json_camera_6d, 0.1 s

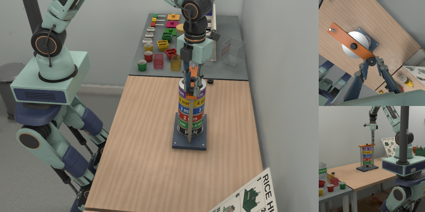R 109 -62 1096, 2 77 64, 75 41 -52, 27. Base. Camera 934, -2 -77 -64
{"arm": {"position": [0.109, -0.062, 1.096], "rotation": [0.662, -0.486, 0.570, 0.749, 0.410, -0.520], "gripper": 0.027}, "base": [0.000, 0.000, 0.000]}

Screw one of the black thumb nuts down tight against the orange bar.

{"arm": {"position": [0.109, -0.062, 1.096], "rotation": [0.930, -0.248, 0.271, 0.367, 0.587, -0.721], "gripper": 0.000}, "base": [0.000, 0.000, 0.000]}
